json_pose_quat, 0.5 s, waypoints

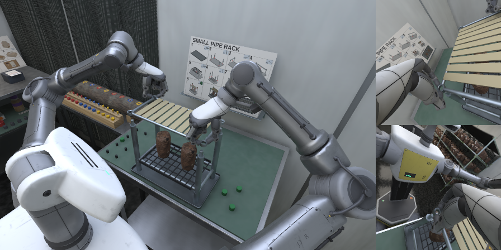R 445 -61 314, 0 0 -100, -71 71 0, 8, tips 17 33 122, 19 66 122, 7 49 68, -11 47 60. L 584 231 313, 1 0 -100, -71 71 0, 7, tips 17 -31 122, 19 -61 122, 7 -48 68, -12 -46 60. Base. Camera -1 -262 745, 69 40 -60, 52 -85 4
{"right": {"position": [0.445, -0.061, 0.314], "rotation": [0.000, -0.382, 0.924, -0.001], "gripper": 0.008, "thumb": [0.017, 0.033, 0.122], "index": [0.019, 0.066, 0.122], "middle": [0.007, 0.049, 0.068], "ring": [-0.011, 0.047, 0.060]}, "left": {"position": [0.584, 0.231, 0.313], "rotation": [0.003, -0.383, 0.924, 0.001], "gripper": 0.007, "thumb": [0.017, -0.031, 0.122], "index": [0.019, -0.061, 0.122], "middle": [0.007, -0.048, 0.068], "ring": [-0.012, -0.046, 0.060]}, "base": [0.000, 0.000, 0.000]}

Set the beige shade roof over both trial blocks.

{"right": {"position": [0.445, -0.057, 0.302], "rotation": [0.013, -0.374, 0.927, -0.010], "gripper": 0.000, "thumb": [0.018, 0.051, 0.115], "index": [0.021, 0.053, 0.115], "middle": [0.007, 0.048, 0.068], "ring": [-0.011, 0.046, 0.060]}, "left": {"position": [0.587, 0.226, 0.303], "rotation": [0.010, -0.375, 0.927, -0.009], "gripper": 0.000, "thumb": [0.027, -0.051, 0.114], "index": [0.021, -0.051, 0.117]}}
